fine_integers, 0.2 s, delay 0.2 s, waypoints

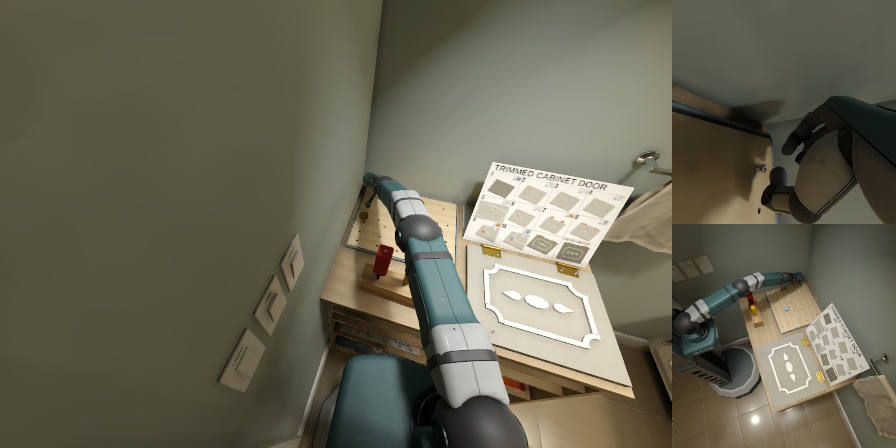R 851 262 42, 46 -22 -86, 67 72 17, 8, tips 17 30 107, 18 64 108, 7 43 74. Base. Camera 12 194 816, 60 18 -78, 28 -96 0
85070,26160,4172,10032,24089,-359,833,1720,3012,10680,1782,6357,10834,666,4332,7353,0,0,0

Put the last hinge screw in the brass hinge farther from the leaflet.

85685,25964,2536,10098,24015,-325,741,1727,3005,10672,1783,6355,10828,665,4336,7368,6,0,1
